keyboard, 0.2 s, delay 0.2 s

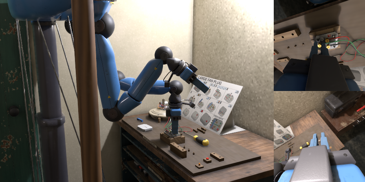R 278 290 1272, 77 64 -1, -1 0 -100, 14. L 182 555 1480, 0 100 0, 2 0 100, 15. Base. Camera 638, 0 23 97, 100 2 0

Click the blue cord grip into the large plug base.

L> a8 r13 w18 q14 z40
